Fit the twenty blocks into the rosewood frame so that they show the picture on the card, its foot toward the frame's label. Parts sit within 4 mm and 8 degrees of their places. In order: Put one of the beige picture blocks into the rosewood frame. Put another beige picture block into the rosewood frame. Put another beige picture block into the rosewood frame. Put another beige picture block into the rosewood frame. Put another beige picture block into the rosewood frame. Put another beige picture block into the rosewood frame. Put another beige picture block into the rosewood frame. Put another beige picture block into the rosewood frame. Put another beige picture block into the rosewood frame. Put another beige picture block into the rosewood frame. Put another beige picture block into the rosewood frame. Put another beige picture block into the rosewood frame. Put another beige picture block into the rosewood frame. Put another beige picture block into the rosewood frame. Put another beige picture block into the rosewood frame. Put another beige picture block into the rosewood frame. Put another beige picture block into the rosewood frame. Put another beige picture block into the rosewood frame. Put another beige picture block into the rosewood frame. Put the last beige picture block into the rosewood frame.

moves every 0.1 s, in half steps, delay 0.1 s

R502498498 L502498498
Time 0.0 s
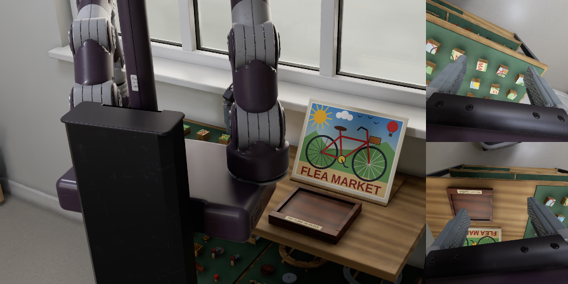C528 R514693614500600500407500536094e514578574 L419719678500600500406500535094e422605636

B500501498
B500503493
B499505486
B499508478
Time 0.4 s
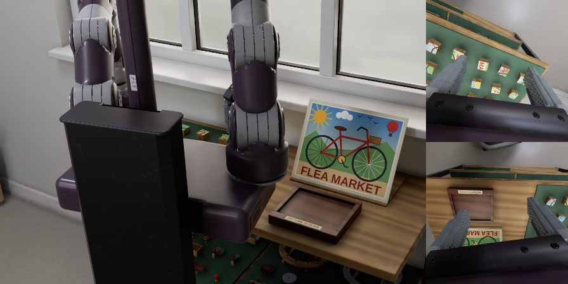C528 R515693613500600500407500537094e514578574 L420719679500600500407500536094e422605637

B498511470
B498513464
B498515458
B498517452
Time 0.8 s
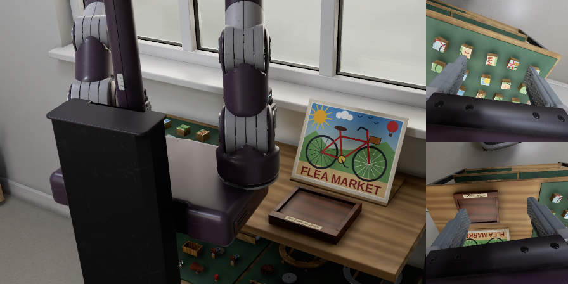C528 R516693609500600500411500546094e512578570 L429719684500600500411500545094e426605641

R500500498 L500498498 B498520446
B498522439
B498523435
B497525431
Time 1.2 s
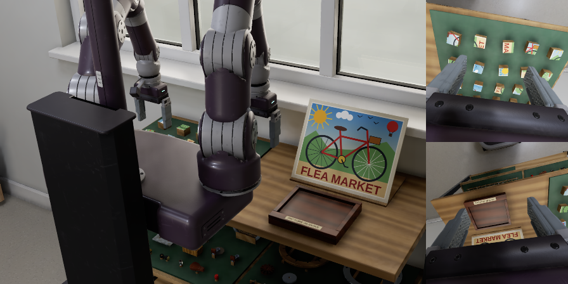C528 R519693602500600500420500561094e508578565 L445719691500600500420500560094e435605649

B497527427
B498528424
B498528421
B497529420
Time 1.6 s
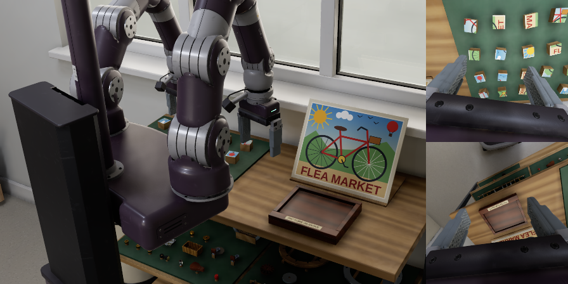C528 R520693592500600500436500577094e501578558 L468719695500600500436500576094e449605657

B497530418
B497530417
B497530418
B498530418
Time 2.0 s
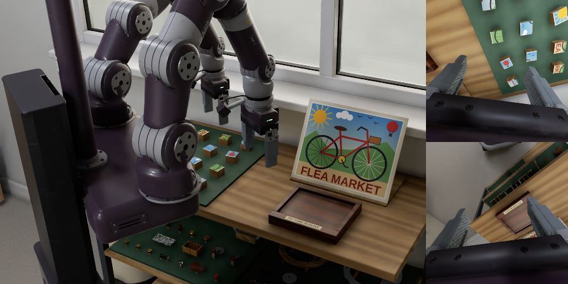C528 R518693581500600500458500591094e492578553 L494719694500600500457500590094e465605661

B498529420
B497528422
B497527424
B498526428
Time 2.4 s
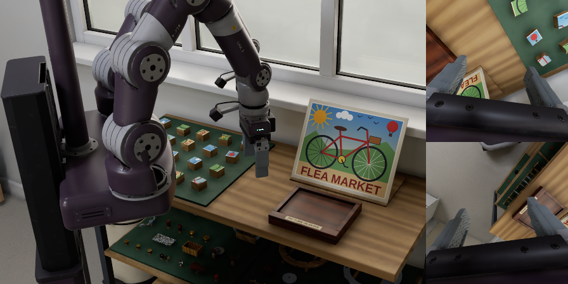C528 R514693571500600500481500598094e482578550 L519719686500600500480500598094e483605662

B498525432
B498523437
B498521441
B498519447
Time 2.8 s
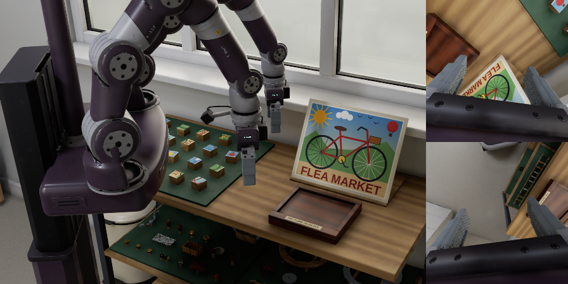C528 R509693564500600500501500600094e473578550 L537719676500600500500500600094e497605659

B498518452
B498515459
B498512466
B498510472
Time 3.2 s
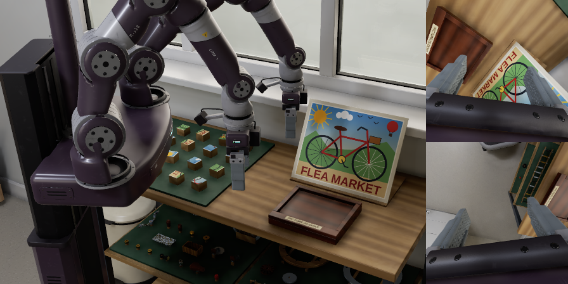C528 R505693560500600499515501599094e467578551 L548719666500600500514500599094e507605655

B499508479
B499505487
B500502494
hold
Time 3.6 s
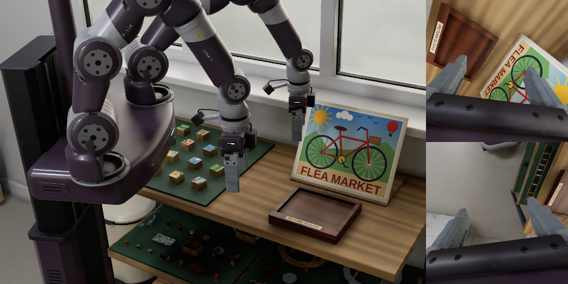C528 R503693558500600499521501598094e464578552 L552719662500600500520500598094e511605653

hold
hold
hold
hold
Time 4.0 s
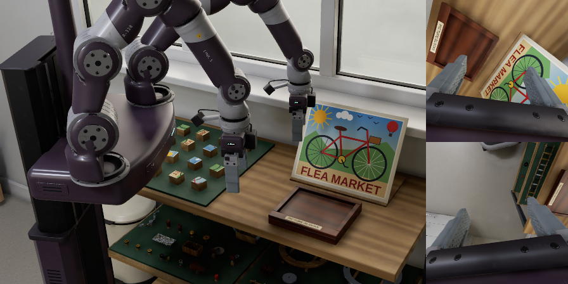C528 R503693558500600500521500598094e464578552 L552719662500600500520500598094e511605653

R498506498e502508500 L498504498e500508500
R498520498e502522500 L498518498e500522500
R498536498e502536500 L498534498e502536500
R498546498e506544501 L498546498e504546501
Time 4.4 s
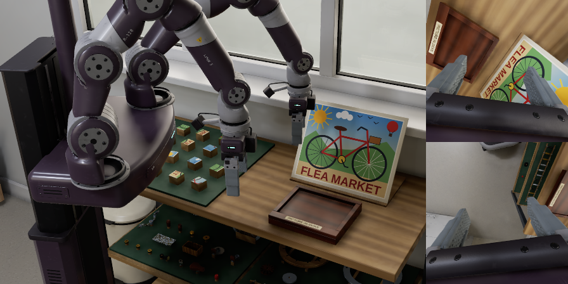C528 R503696558500600499521500598094e464580552 L552722662500600500520500598094e511607653

R498548498e506544501 L498548498e504548501
R498542498e502542500 L498542498e502544500
R498540498e500542500 L498538498e500542500
R498538498e500542500 L498538498e500542500
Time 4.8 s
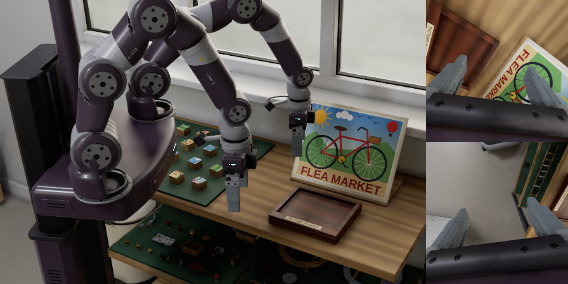C528 R503707558500600499521501598094e465590552 L552733662500600500520500598094e512617653

R498534498e498540500 L498536500e500540500
R498522500e490532499 L498522500e496530499
R498508500 L498506498
hold
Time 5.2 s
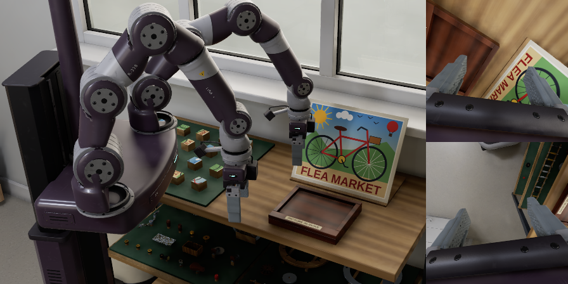C528 R503713558500600499521500598094e464598552 L552739662500600500520500598094e512625653

hold
R498502498
hold
L496498501500498500500
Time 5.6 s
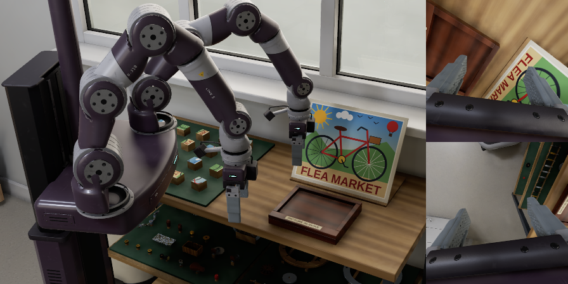C528 R503713558500600499521500598094e464599552 L552739662500600500520500598094e511625653

L494498503500492500500
L491498507500480500462
L482498515500460500500
L473498524500442500500
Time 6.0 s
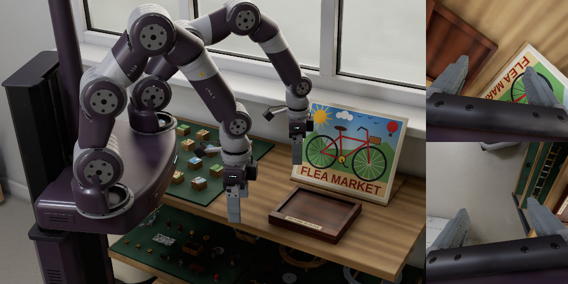C528 R503713558500600499521500598094e464599552 L551739663500600500508500600074e511625653

L463498536500426500500
L454498545502418500500
L445498554502416502500
L442498559500414502500
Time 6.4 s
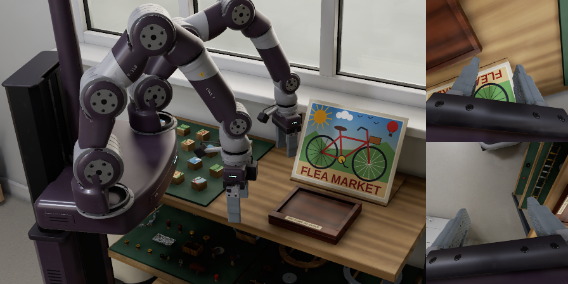C528 R503713558500600500521500598094e464599552 L543739672500600500453500588056e507623658

L438498559500414500500
L438498561502414500500
L440498561502414502500
L440498561500414502500
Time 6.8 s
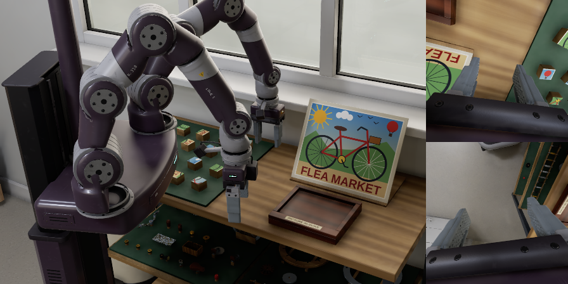C528 R503713558500600500521500598094e464599552 L529739686500600500408500540056e501621668

L438502559500416502500
L438512561502414502500
L440526561502414502500
L442538559502414500500
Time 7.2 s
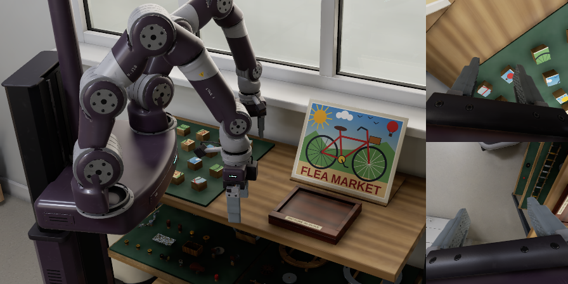C528 R503713558500600500521500598094e464599552 L516741700500600499403500475056e493621677

L445550554502414500500
L452556545502418502500
L465550535502428502500
L475540526502440500500
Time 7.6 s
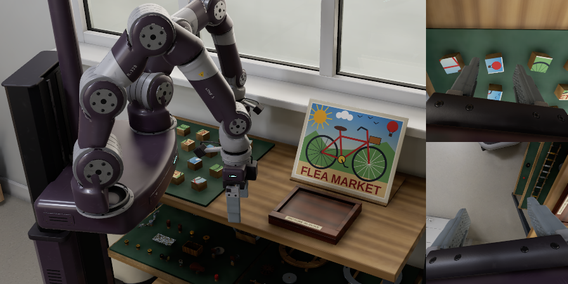C528 R503713558500600500521500598094e464599551 L506753711500600499437499422056e489630689

L484526514502462500500
L491512505502482500500
L496504503502494500500
L498500500
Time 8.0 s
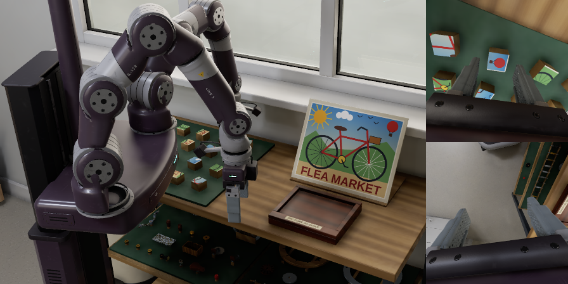C528 R503713558500600499521500598094e464599551 L503758714500600500459500409056e487635693

hold
L498498498500500500500
L498502498
L499518496500498500500
L499532496
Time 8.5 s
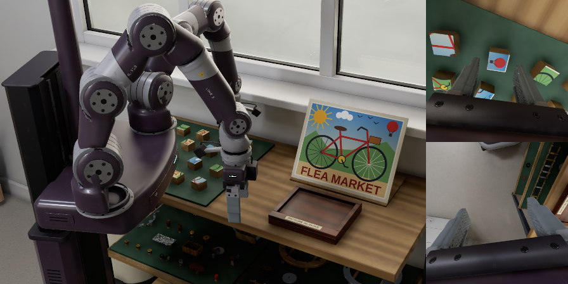C528 R503713558500600499521501598094e464599552 L503759715500600500459500409056e487636694

L497536496
L498532498502500500494
L498518498
L500504498500500500473
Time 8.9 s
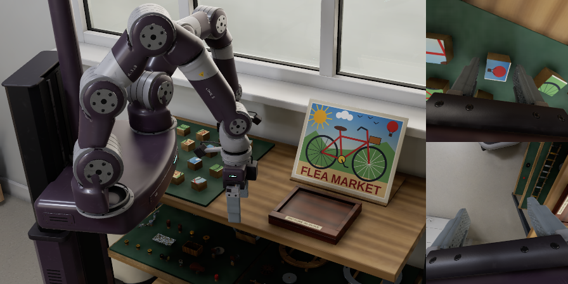C528 R503713558500600499521501598094e464599552 L503766714500600500460500408056e489643695

hold
hold
hold
L498494498502500500492
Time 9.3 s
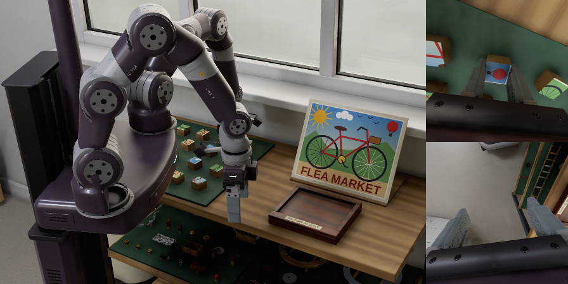C528 R503713558500600499521501598094e464599551 L503767714499600500460499408035e489643696

L498482498
L501466494500506500500
L506444483498520500500
L514434472498534500500
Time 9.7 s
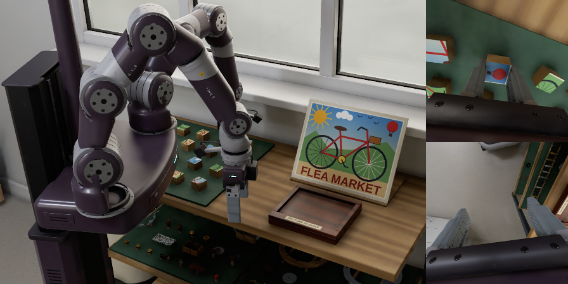C528 R503714558500600499521501598094e464599552 L503762713500600500456500410035e489640694

L524450456500552500500
L536472440500568500500
L548488425498580500500
L557496415498586500500
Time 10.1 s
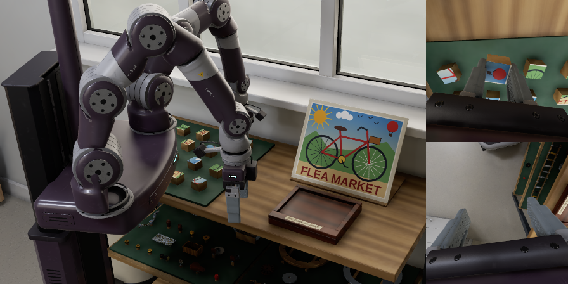C528 R503713558500600499521501598094e464599552 L510753703500600501423500437035e492630686

L564498410498586498500
L568498408498588498500
L572498409498588498500
L576500410498588500500
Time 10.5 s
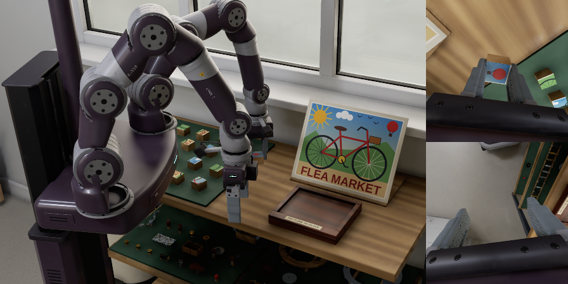C528 R503714558500600499521501598094e464599552 L524753683500600501400500498035e502629672

L577500414498586500500
L579498414498586498500
L581498418498586498500
L586498419498588498500
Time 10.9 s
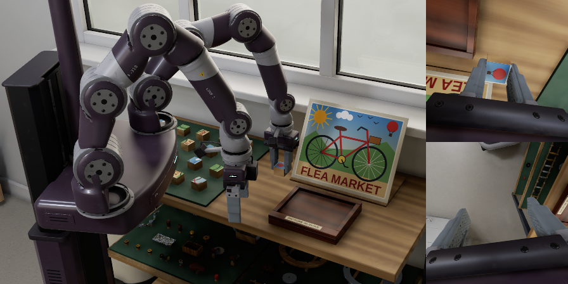C528 R503714558500600499521501598094e464599552 L542753664500600501420499559035e512632658

L588498423498588498500
L591500427498588498500
L591502429498586498500
L590502433498586498500
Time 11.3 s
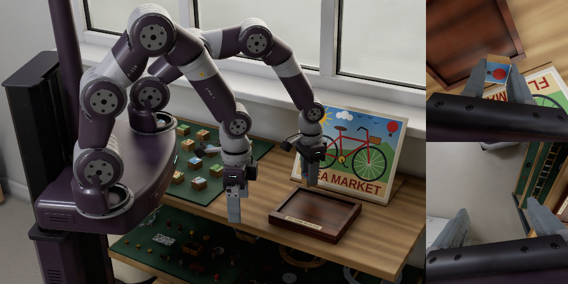C528 R503714558500600499521501598094e464599552 L562753648500600500474500597035e519638645

L583504442498586498500
L574506451500582498500
L557506462500568498500
L541504474500552498500
